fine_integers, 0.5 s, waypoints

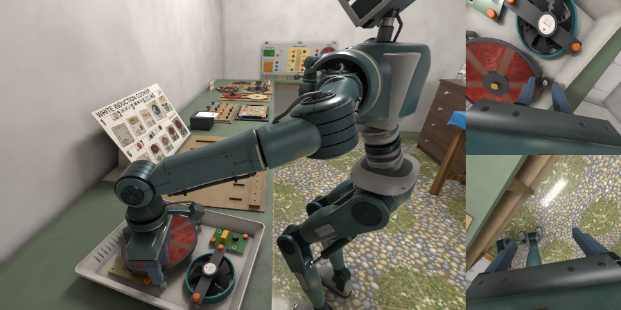R 378 -282 922, 0 0 -100, 0 -100 0, 110. L 152 734 849, -1 0 -100, -68 74 0, 33. Base. Camera -173 859 1275, 61 -64 -47, -73 -68 -1
37758,-28219,92191,-31385,7,-31,11000,15168,73351,84890,11367,-29237,-39,3328,0,0,0

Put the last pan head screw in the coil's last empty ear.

37754,-28238,92187,-31382,6,-33,11000,21307,54742,86030,10685,-29524,-83,3328,-4,0,1
